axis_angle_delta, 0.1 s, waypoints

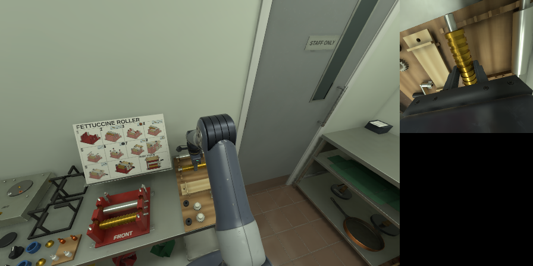R 592 16 77, 0 0 -100, 100 1 0, 35. Base. Camera 27 132 749, 78 -20 -59, -25 -97 0

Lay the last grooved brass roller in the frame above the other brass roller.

position: -7.4 1.1 3.1; rotation: 0.07 -0.10 -0.99 0.5; gripper: 2.6
base: 0.0 0.0 0.0
